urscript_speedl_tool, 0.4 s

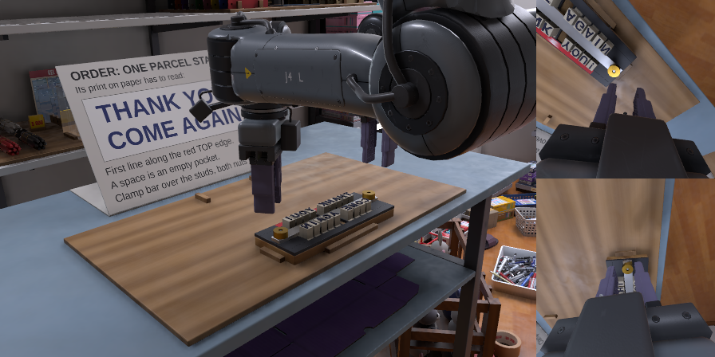R 188 271 837, 0 100 0, 75 0 -67, 28. L -8 272 655, 1 100 0, -25 0 -97, 28. Base. Camera 1177, -1 34 94, 100 3 0

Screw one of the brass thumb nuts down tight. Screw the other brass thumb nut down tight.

speedl(in_tool([0.088, 0.009, -0.057, 0.00, 0.01, -1.76]), a=5) # right
rq_move(180) # right
speedl(in_tool([-0.051, 0.074, -0.057, 0.00, 0.01, -1.76]), a=5) # left
rq_move(178) # left
set_base([0.000, 0.000, 0.000])
